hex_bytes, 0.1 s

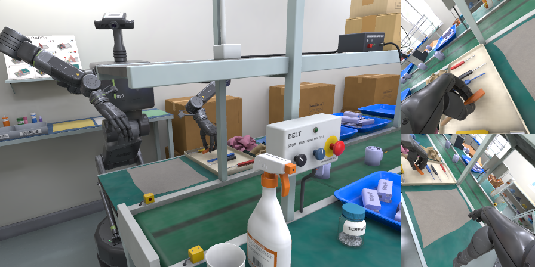R -332 286 1041, 0 100 0, 88 0 -48, 96, tips 15 -12 123, 21 106 124, 4 106 125, -13 107 122, -28 104 102. L 20 420 1230, 0 100 0, -69 0 72, 12, tips 15 -31 124, 21 -58 126, 4 -58 125, -13 -56 122, -27 -54 109. Base. Camera 461, -1 27 96, 100 5 0

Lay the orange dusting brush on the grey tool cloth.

80080080080080080000080080080080080080080080080080080080080080080085A80B79A80F80682AFFF800800800800800800800800800800800800800800800800800800
